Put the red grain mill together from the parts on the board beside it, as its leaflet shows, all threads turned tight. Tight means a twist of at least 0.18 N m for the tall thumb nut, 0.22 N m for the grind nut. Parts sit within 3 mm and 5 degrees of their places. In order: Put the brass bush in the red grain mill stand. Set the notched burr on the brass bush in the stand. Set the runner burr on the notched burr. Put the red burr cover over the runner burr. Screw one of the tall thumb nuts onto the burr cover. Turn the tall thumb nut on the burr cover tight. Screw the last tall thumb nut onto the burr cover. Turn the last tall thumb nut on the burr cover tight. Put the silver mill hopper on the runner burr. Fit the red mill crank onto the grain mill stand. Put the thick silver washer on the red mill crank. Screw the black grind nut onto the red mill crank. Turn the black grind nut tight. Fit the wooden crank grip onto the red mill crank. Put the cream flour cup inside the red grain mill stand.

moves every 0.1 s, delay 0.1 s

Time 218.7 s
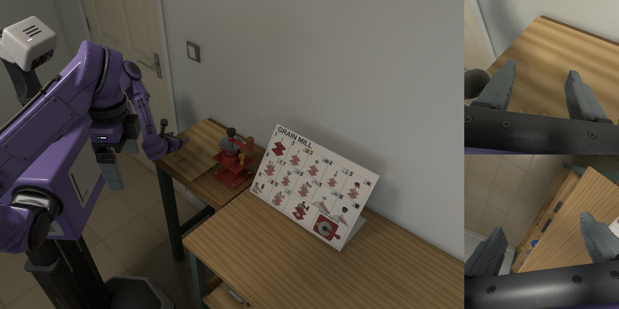C541 R445625382500600500507500600094e387614342 L441744560531543585593507463064e393678579

L484508496501497498500e518498498
Re498499501 L483508497501497498500e529491495
L483506498502497499500e540483492
Re497499502 L478506501502495498508e557474483
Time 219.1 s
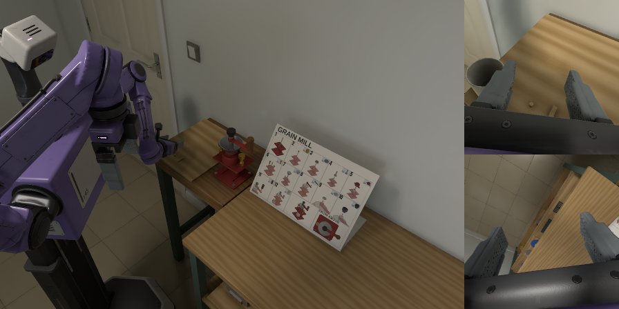C541 R445625382500600500507500600094e386614342 L435747558529541586594505466064e401677577

L464510502504493497500e578476468
L453513501505490495504e585488457
L451514499505490495500e572506455
L458513497504491496500e551517463
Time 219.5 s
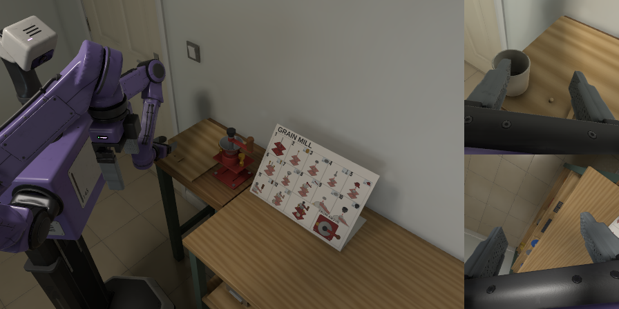C541 R445625382500600500507500600094e386614343 L425750559524537590596503473076e419671570

L471509497
hold
L493503499
hold
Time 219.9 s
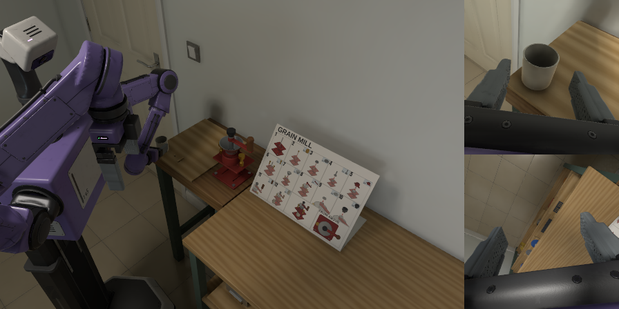C541 R445625382500600500507500600094e386614343 L416753558520534592598501478076e432675560

L500501499500500500500
hold
L500500500
hold
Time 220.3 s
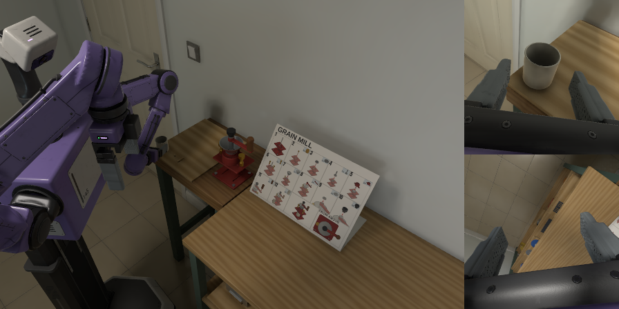C541 R445625382500600500507500600094e386614343 L416753558520534592598501479076e433676560

L498497493
L496493481
L503489475e530496469
L516486478e524486474
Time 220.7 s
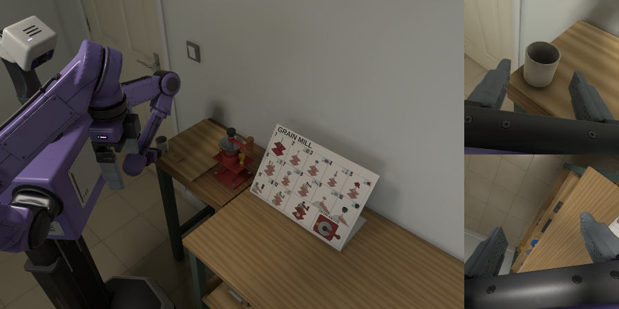C541 R445624383500600500507500600094e386614343 L415752555520534592598500479076e435676558

L530486496e506471492
L542490517e490460510
L547495530e478461522
L550498532e475469523
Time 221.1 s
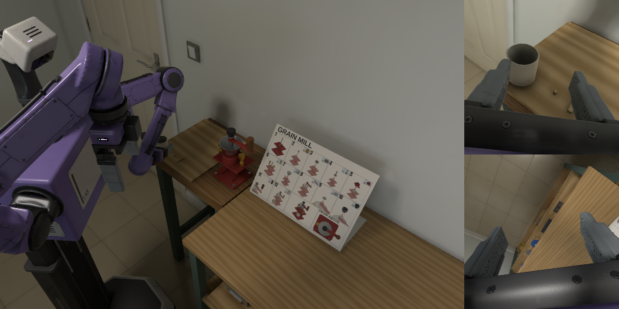C541 R446625382500600500507500600094e386614343 L425748554520534592598501479076e439669553

L539498512e489484509
L521497481500500500500e512499487
L496497458e532510465
L473498449e542516451
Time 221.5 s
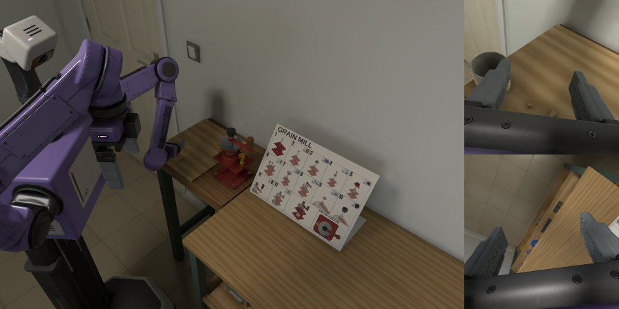C541 R445624383500600500507500600094e386614343 L436748556520534592598500479076e435662557

L457499450e540525447
L447500454499500500500e533535449
L448505471e519542463
L454513494e506541485
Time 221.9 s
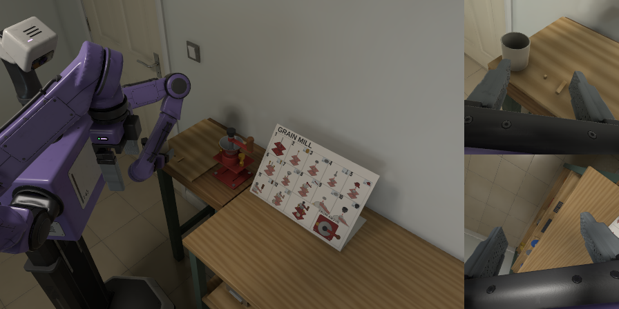C541 R446625382500600500507500600094e386614343 L423747541520534592598500479076e447669541

L469520521
L486525543
L500525556
L507524562
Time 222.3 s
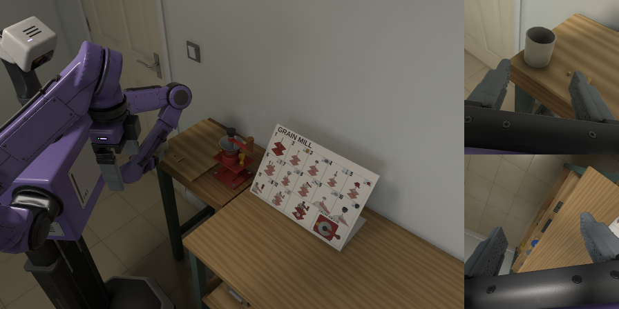C541 R445625382500600500507500600094e386614343 L414753547520534592598500479076e448679540

L510522559
L509519553500500500500
L508515542
L506511532
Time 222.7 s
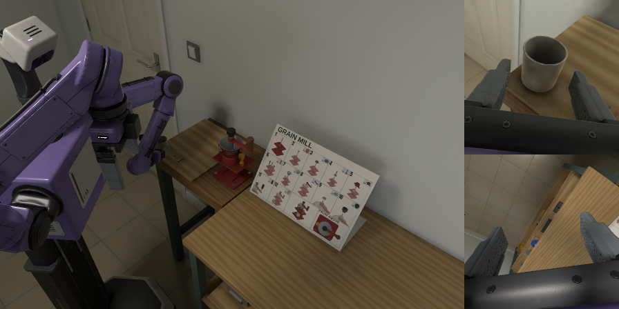C541 R445625383500600500507500600094e386614343 L417760565519534592598500479076e438675555

L504508520
L503504511
hold
L501500501500500500470
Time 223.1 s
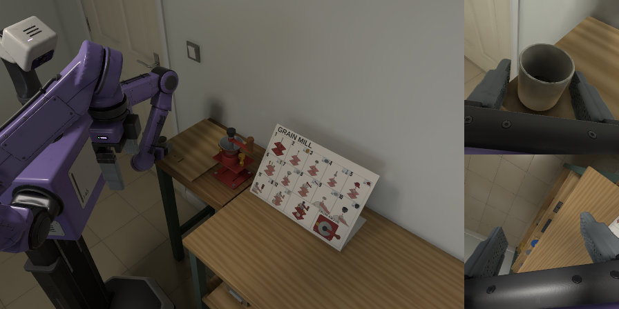C541 R445625382500600500507500600094e386614343 L419763572520534592598500479076e433674560

L500500500
hold
hold
hold
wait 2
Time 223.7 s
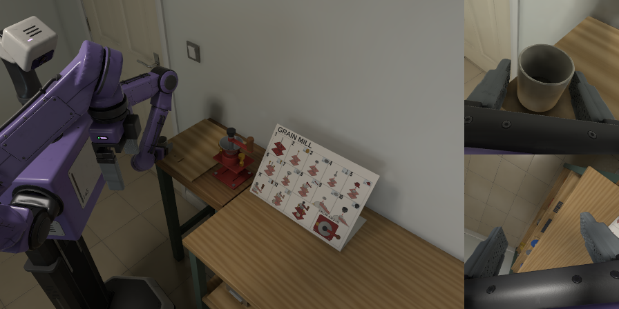C541 R445625382500600500507500600094e386614343 L419763572520534592598500479074e433674560

hold
hold
L499493495
L499483488
L507477476500503500500
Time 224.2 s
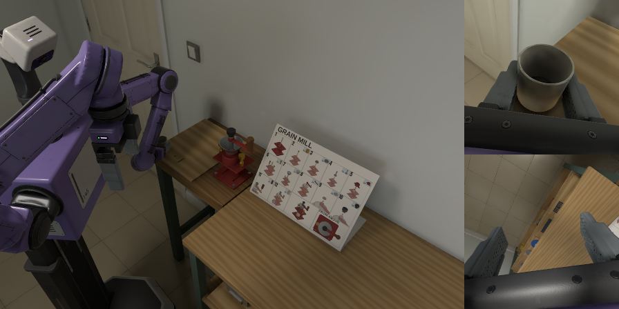C541 R445625382500600500507500600094e386614343 L419763572520534592598500479054e433674560

L520478466500506500500
L535485458500511500500
L547493455500513500500
L554500454500515500500
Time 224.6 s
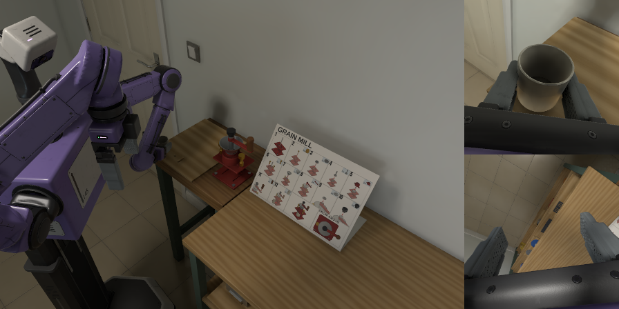C541 R445625382500600500507500600094e386614343 L423756563524535591597500474054e438670554

L556503454500516499500
L557504453500517499500e524500459
L557504453500517500500e521497461
L557504453500517500500e517497464
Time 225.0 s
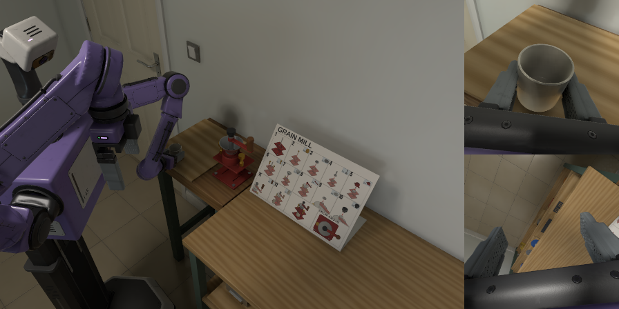C541 R446625382500600500507500600094e386614343 L441756548539534585591500458054e447670542

L557504453500517500500
L557504453500517500500
L557504453500517500500
L557504453500516500500
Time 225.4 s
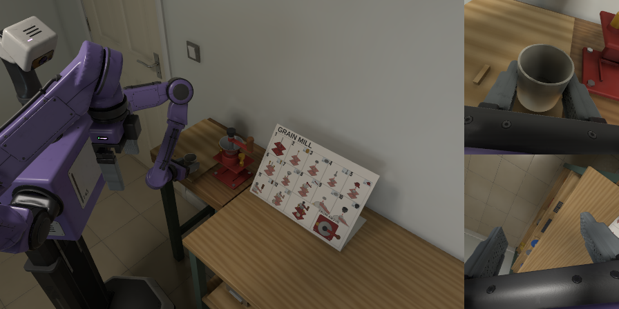C541 R445625382500600500507500600094e386614343 L461758531556534576581500441054e452669529

L555504454499516500500
L549503459499514500500
L541502466499512500500
L528502477500509500500
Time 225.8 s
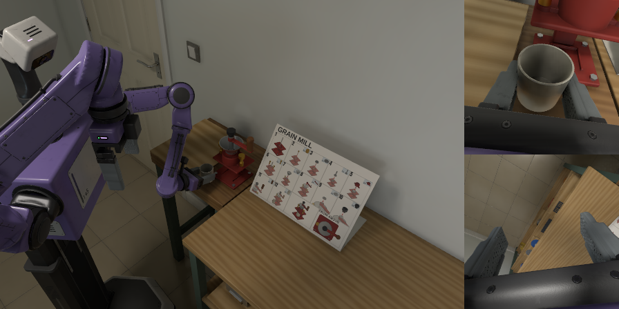C541 R445625382500600500507500600094e386614343 L476759518566534567571500430054e454670525

L516501487
hold
hold
hold
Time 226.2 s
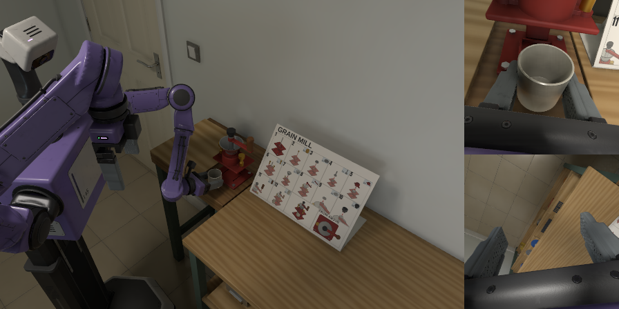C541 R445625382500600500507500600094e386614343 L483760512571535561565500424054e454670523

L501500501
L505502507
L511505513
L516506519
L519505521
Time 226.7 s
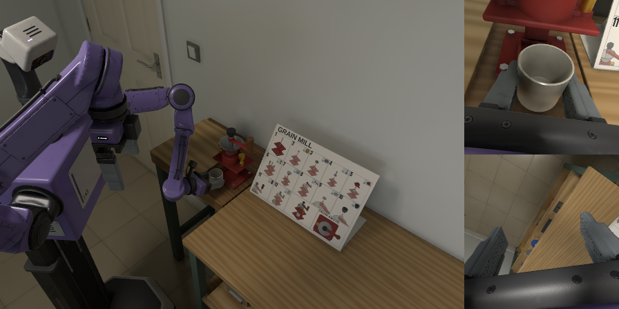C541 R445625382500600500507500600094e386614343 L485760514571534561565500424054e454670524

L521504523
L522502524
L521501523
L519500521
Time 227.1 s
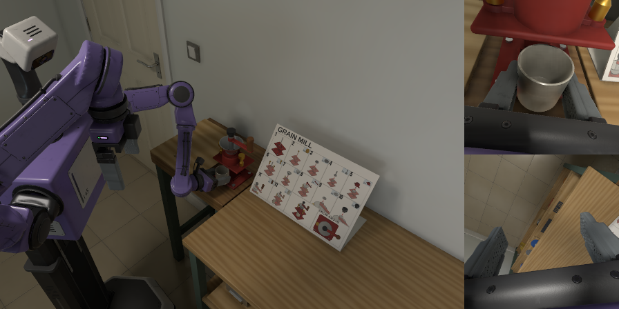C541 R445625382500600500507500600094e386614343 L491762521571535561565500424054e452671530

L517500518
L515501516
L512502514
L510503511
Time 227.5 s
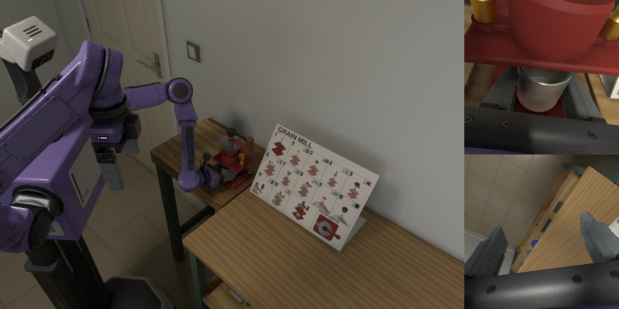C541 R445625382500600500507500600094e386614343 L497762527571534561565500424054e450671535

L506503507
hold
hold
hold
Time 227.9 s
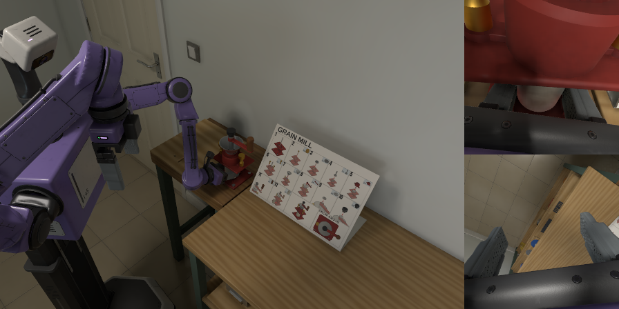C541 R445625382500600500507500600094e386614343 L500763530571534561565500424054e449672537

hold
hold
L500501501500500500511
hold
hold
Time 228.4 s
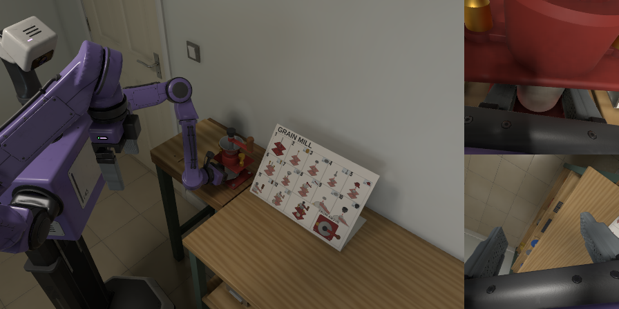C541 R445625382500600500507500600094e386614343 L500763530571534561565500424060e449672537

hold
L496497496
L488493489
L480490481
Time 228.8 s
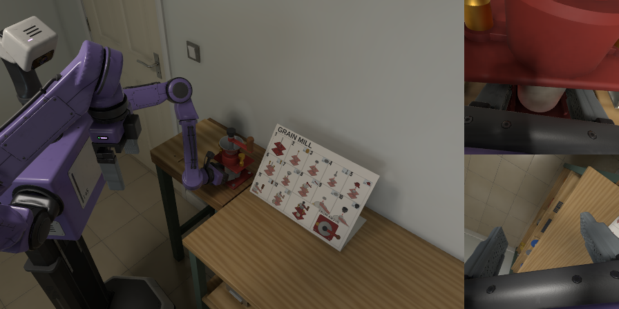C541 R445625382500600500507500600094e386614343 L499763530571534561565500424065e449672537

L474487476
L470485474
L469483473
L469479474
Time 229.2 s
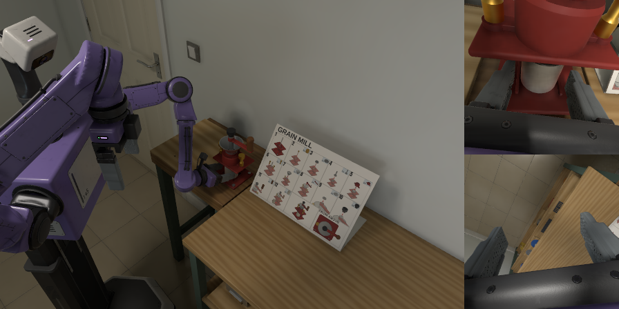C541 R445625382500600500507500600094e386614343 L492759523571534561565500424065e451669533

L470472474
L471464476
L473457477
L474453478
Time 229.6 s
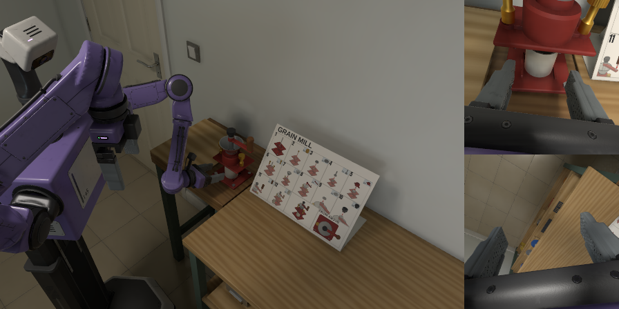C541 R445625382500600500507500600094e386614343 L483751515571535561565500424065e452663528

L475451479
L478454481
L482461484
L487472489
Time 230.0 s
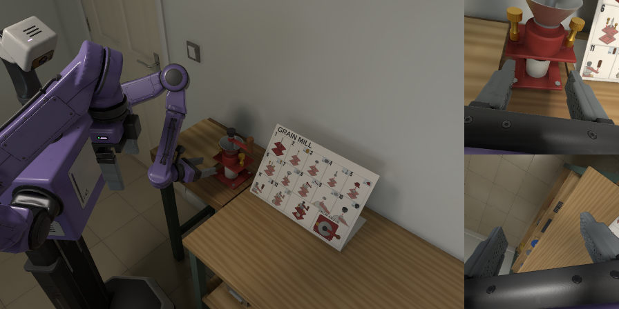C541 R445625382500600500507500600094e386614343 L474736508571535561565500424065e451651524

L493484494
hold
hold
hold
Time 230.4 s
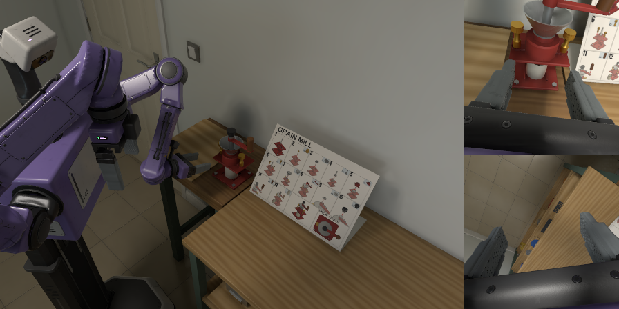C541 R445625382500600500507500600094e386614343 L471729505571534561565500424065e449646523

hold
hold
hold
hold
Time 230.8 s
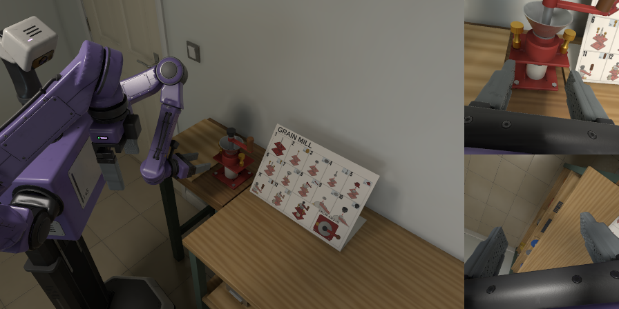C541 R445625382500600500507500600094e386614343 L471729505571534561565500424065e449646523

hold
hold
hold
hold
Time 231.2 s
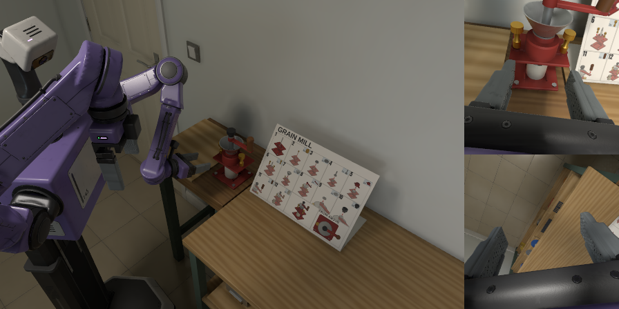C541 R445625382500600500507500600094e386614343 L471729505571534561565500424065e449646523

done
